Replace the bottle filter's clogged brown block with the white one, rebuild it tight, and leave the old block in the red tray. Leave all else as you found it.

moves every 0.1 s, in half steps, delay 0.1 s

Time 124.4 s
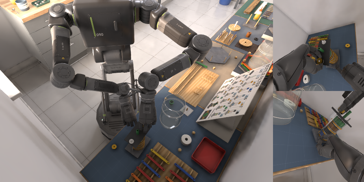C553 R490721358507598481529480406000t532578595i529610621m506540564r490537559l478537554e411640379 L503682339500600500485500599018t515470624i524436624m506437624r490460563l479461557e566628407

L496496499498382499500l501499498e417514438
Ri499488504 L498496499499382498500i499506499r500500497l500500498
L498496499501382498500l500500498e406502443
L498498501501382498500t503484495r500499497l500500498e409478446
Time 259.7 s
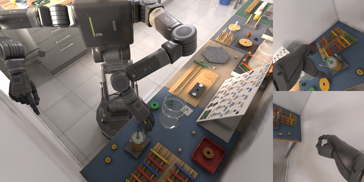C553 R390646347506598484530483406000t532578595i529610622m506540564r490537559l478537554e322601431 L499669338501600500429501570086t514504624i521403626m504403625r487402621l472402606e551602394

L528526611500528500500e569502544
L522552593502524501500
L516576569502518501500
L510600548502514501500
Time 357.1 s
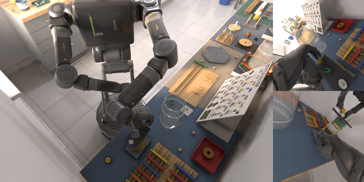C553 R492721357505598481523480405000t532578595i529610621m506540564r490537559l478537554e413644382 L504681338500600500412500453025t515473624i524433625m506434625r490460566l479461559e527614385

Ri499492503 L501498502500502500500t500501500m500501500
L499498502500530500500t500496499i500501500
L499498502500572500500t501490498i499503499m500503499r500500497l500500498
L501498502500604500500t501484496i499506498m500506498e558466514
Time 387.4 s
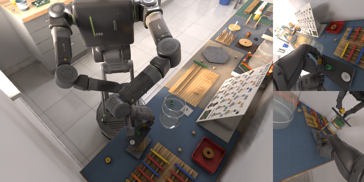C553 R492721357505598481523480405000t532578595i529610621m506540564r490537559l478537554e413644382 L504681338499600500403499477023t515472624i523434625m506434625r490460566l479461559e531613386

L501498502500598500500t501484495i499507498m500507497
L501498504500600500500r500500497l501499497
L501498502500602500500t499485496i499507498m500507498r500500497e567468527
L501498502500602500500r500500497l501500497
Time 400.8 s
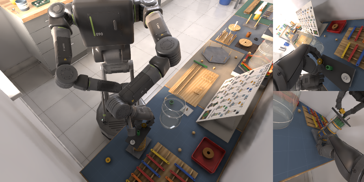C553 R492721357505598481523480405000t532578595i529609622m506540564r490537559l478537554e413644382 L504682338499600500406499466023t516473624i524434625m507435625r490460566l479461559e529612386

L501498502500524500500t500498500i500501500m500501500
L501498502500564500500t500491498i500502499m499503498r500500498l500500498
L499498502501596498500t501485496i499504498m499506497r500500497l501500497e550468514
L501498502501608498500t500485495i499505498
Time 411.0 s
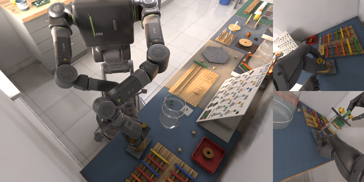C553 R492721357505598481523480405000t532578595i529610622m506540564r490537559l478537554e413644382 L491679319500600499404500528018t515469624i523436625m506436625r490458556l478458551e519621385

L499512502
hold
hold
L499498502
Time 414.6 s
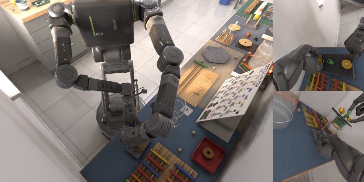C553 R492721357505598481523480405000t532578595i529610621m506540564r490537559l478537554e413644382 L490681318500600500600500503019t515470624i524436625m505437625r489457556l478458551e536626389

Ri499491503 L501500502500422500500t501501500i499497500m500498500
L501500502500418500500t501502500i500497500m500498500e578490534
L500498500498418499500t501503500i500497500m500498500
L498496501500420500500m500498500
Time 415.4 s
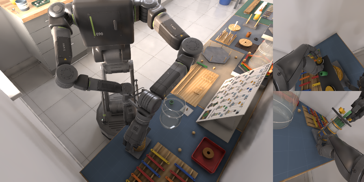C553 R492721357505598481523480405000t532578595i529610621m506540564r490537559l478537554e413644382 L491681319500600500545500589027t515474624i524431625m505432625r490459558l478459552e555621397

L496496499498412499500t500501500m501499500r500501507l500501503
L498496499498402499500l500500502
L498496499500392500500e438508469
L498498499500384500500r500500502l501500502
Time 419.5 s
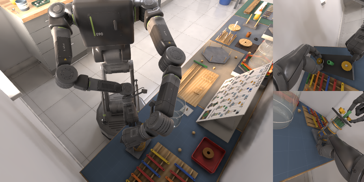C553 R492721357505598481523480405000t532578595i529610621m506540564r490537559l478537554e413644382 L491681319500600500600500502019t515470624i524437625m506437625r490457556l478458551e535627389

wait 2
Lt501491498i499504499m500505498
L499498502500494500500t500496499i500502499m500502499
L499498502500464500500t500501500i500499500m500499500
Ri499491503 L499498502500432500500t500501500
L499498504498414499500t500501500i500498500m500498500
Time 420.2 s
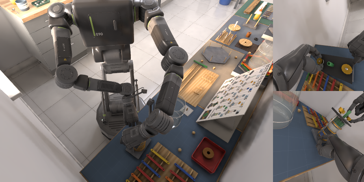C553 R492721357505598481523480405000t532578595i529610621m506540564r490537559l478537554e413644382 L491681319500600500597499524021t514472624i524436625m506435625r490457556l478458551e543628393

L499498504498414501500t500502500i500497500m500498500e574488535
L497498503499418502500t500503500i500497500m500498500
L498498501499418502500t500502500i500498500m500498500e533482515
L496498501499418502500
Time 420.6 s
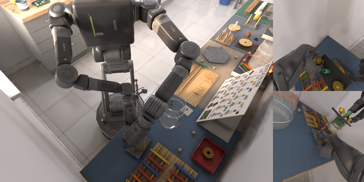C553 R492721357505598481523480405000t532578595i529610621m506540564r490537559l478537554e413644382 L491681319500600500568500573027t514474624i524432625m506433625r490457556l478458551e554625398

L498496501499418502500t501500500m500498500r500500503l501502502
L498496499500414500500t501501501i500499501r500501504l501502505
L498498499500406500500r500504505l500501504
L496498499500398500500t500501500i500499500m501500500r500502505l500501503
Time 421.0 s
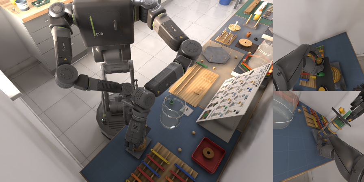C553 R492721357505598481523480405000t532578595i529610621m506540564r490537559l478537554e413644382 L491681319500600500516500599029t515475625i524431626m506431625r490458560l479460555e553625397

L498498499500392500500r500500504l500500502
L498498499500386500500r500499503
L498498501500384500500r500500502l500500502e404508464
L498498501502382499500r500500502
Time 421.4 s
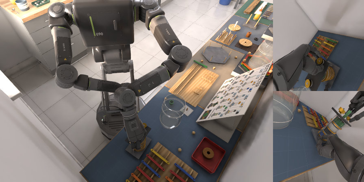C553 R492721357505598481523480405000t532578595i529610621m506540564r490537559l478537554e413644382 L491681319499600499444500583029t515476624i524431625m507431625r490459564l478461557e538628391

L499496502502382499500l500500502
L499500504502408499500r500500501
L498500506502452499500l501500501
hold
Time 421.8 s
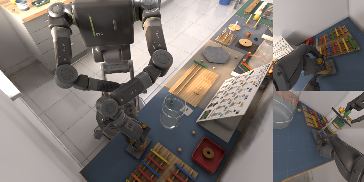C553 R492721357505598481523480405000t532578595i529610621m506540564r490537559l478537554e413644382 L490681319500600500406500535029t515476624i524431625m507431625r490459566l478461559e520629387

Ri498490503 L501498504500498500500
hold
hold
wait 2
Ri499491503 L500498500t500496500i500504500m500505500
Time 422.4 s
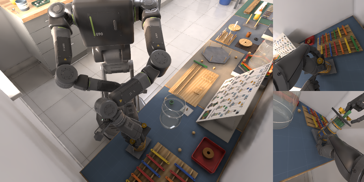C553 R492721357505598481523480405000t532578595i529609621m506540564r490537559l478537554e413644382 L491681319500600500406500535029t515476624i524431625m507431625r490459566l479461559e520629387

hold
L500498500500502500500t500496500i500504500m500505500
L502498501500510500500t500496500i500503500
L502498501500546500500i500501500m500502499e550494505
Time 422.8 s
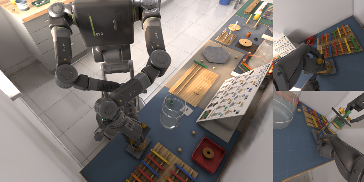C553 R492721357505598481523480405000t532578595i529610621m506540564r490537559l478537554e413644382 L491681319500600500407500537021t515472624i524435625m507436626r490459566l479461559e521629387

L502500501500584500500t501491498i499504499m499505498r500500498l500500498
L501500502500608500500t502485495i499506498m499508496r500500497
L501500504500614500500t501485495l501500497e606492531
L499500502500614500500t500484495i499508498m500508497r500500497
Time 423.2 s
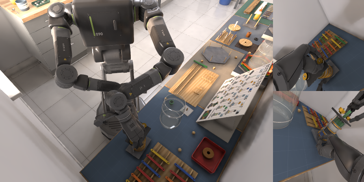C553 R492721357505598481523480405000t532578595i528610621m506540564r490537559l478537554e413644382 L491681319500600500449500586018t516470624i524436625m506437625r490459563l479461557e539628391

L499498502500614500500r500500497l501499498
L499498502500608500500l500500498e568488533
L499498502499600502500t499485496r500500497l500500498e549478524
Ri500491503 L498498501499592502500
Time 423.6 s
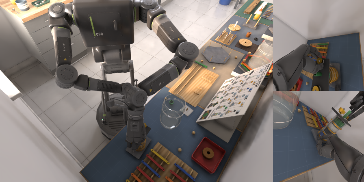C553 R492721357505598481523480405000t532578595i528610621m506540564r490537559l478537554e413644382 L491681319501600500520500598018t516469624i524436625m506437625r490459560l479460554e553625397

L498498501499586502500m500509497r500499497l500499498
L499500502500582500500
L499500502500578500500
L498500501502578501500r499499498l500499498
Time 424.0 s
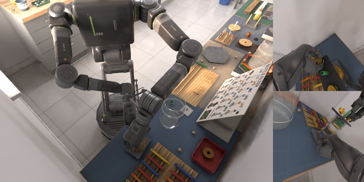C553 R492721357505598481523480405000t532578595i529610621m506540564r490537559l478537554e413644382 L491681319501600499570500571018t515469624i524436625m506436625r490459558l479459552e554625398

L498498501502580501500
L498500501502584501500
L498500501500588500500
L497498503500578500500t500487496m500509497r500499499
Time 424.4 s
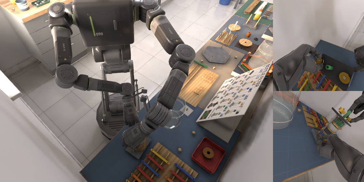C553 R492721357505598481523480405000t532578595i529610621m506540564r490537559l478537554e413644382 L491681318500600500597500523018t515469624i524436625m506437625r490458556l478459551e542628392

L497498503498548499500
Lt500487496i499506498m500508497
Lm500507497
L501498502500500500500t501487496
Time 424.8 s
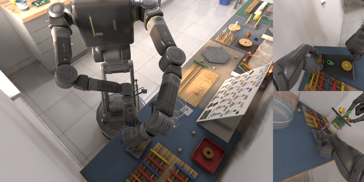C553 R492721357505598481523480405000t532578595i529610621m506540564r490537559l478537554e413644382 L491681319500600499600500502018t514470624i524437625m506437625r490457556l478459551e535627389

Ri500492503 Lt501486496
Lt502485495i499506498m500508497
Lt501487496
Lt500495499i500502500m500503499
L499498502500496500500t500501500i500499500m500499500
L499498502501470498500t500501500e541500515
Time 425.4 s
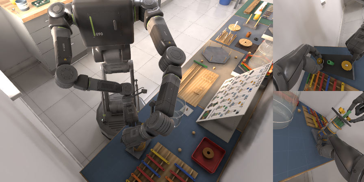C553 R492721357505598481523480405000t532578595i529610622m506540564r490537559l478537554e413644382 L491681319500600500600500502019t514470624i524436625m506436626r490457556l478459551e535627389

L499500502501438498500t500502500i500498500m500498500
L501498504500416500500t500502500i500497500m500498500
Ri499492502 L499498504499414502500t500503500i500496500m500497500
L498498501499418502500m500497500e551480524
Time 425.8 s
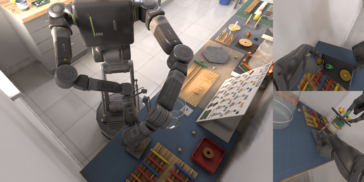C553 R492721357505598481523480405000t532578595i529610621m506540564r490537559l478537554e413644382 L491681319501600500590499543024t513473624i524434625m506433626r490457556l478459551e550627396

Ri499491502 L496498501499420502500i500499500m500498499
L498496501499422502500r500501502l500501501
L498496501499422502500t501501500r500501504l500501503e511488505
Ri499491503 L498496499500420500500i500499500r500502507l501502507
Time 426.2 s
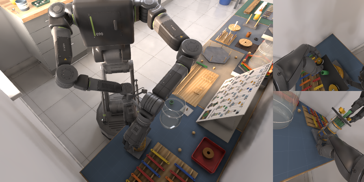C553 R492721357505598481523480405000t532578595i529610621m506540564r490537559l478537554e413644382 L491681319500600500550500587028t514475624i524432625m506431625r490458557l478459552e555622398

Ri499490503 L496498501500412500500
L496498499500406500500t501500500l500500503
Ri499490504 L498498499500396500500r500500502l500500502
Ri499489504 L498498499500388500500r500500502l500500502
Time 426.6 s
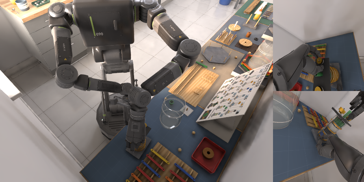C553 R492721357505598481523480405000t532578595i529610621m506540564r490537559l478537554e413644382 L491681319499600500499500600030t515475624i524431625m506430625r490460563l478460557e549624395

Ri499490504 L498498499501384498500r500500502e409510463
L498498499501384498500r500500502
Ri499491503 L499496502501384498500
L499498504501392498500e388506476
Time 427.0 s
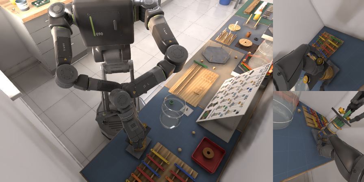C553 R492721357505598481523480405000t532578595i529609622m506540564r490537559l478537554e413644382 L491681318499600499428500570030t515475624i524431625m506430625r490460565l478461559e530627388

L498500506502428499500
hold
L501498502500494500500
L501498502
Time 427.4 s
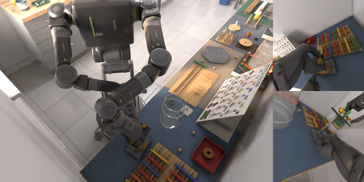C553 R492721357505598481523480405000t532578595i529610622m506540564r490537559l478537554e413644382 L491681319500600500406500535030t515475624i524431625m506430625r490460566l478461559e521627386

hold
hold
Lt500496500i500504500m500504500
Ri499491502 L500498500502502501500
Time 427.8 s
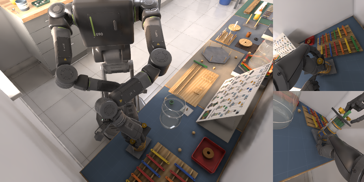C553 R492721357505598481523480405000t532578595i529610622m506540564r490537559l478537554e413644382 L491681319500600499406500535028t515475624i524431625m506431625r490460566l478461559e521627386

L502498501t500496500i500504500m500504500
L502498501500510500500t500496500i500504500m500504500
L502498501498544499500t500496499i499501500m500501500
L501500502500584500500t501490497i499503499m500503498r500500498l501500498
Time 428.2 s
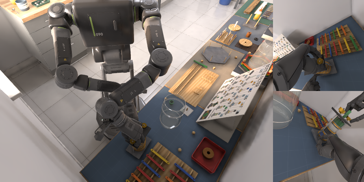C553 R492721357505598481523480405000t532578595i529609621m506540564r490537559l478537554e413644382 L491681318500600500411500546021t515472624i524436625m506436625r490460566l478461559e524627387

L501500502500608500500t501484495i499506498m500506497r500500497e607488525
L501498502500616500500t501486496l501500497
Ri498490503 L501498502500614500500t500486496i499508498m499507498r500500497
L499498502500612500500r500500497l501500498e583490537
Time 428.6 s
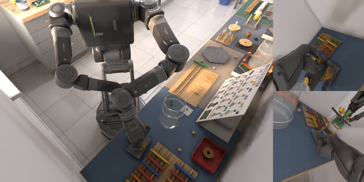C553 R492721357505598481523480405000t532578595i528609621m506540564r490537559l478537554e413644382 L491681319500600500476500597018t516469624i524436625m506436624r490460562l479461556e544625392

L499498502500608500500l500500498
Ri499490504 L499498502499602502500t499486496m500507498r500500497l500500498e549480524
Ri499491504 L499498502499594502500
L499498502499584502500r500499497l500499498
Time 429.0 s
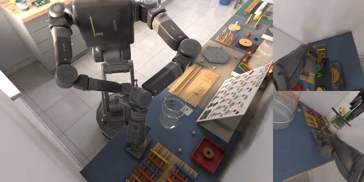C553 R492721357505598481523480405000t532578595i528609622m506540564r490537559l478537554e413644382 L491681319500600500536500593018t515469624i524436625m506436625r490460559l479461554e555622397

Ri500491503 L498498501499578502500
Ri500492503 L498498501500578500500
Ri500492502 L498498501500578500500t500487496m500508497r500499498l500499498
L498498501500578500500
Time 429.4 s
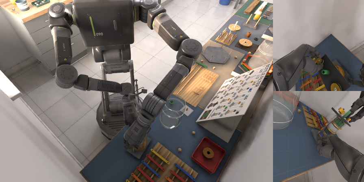C553 R492721357505598480523480405000t532578595i528609622m506540564r490537559l478537554e413644382 L492681319500600500578500562018t515469624i524436625m506436625r490459557l478459552e553624397

Ri500493502 L498498501500582500500
Ri500492502 L498498499500586500500r499498499l500499499
L498498501500580500500
L497498503500550500500
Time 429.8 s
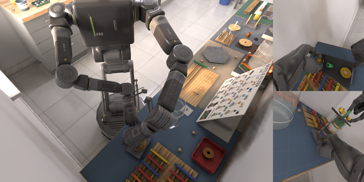C553 R492721357505598481523480405000t532578595i529609621m506540564r490537559l478537554e413644382 L492681319500600500599500511018t515469624i524437625m506436625r490457556l478458551e539627391

L497498503498520499500
hold
L499498502
hold
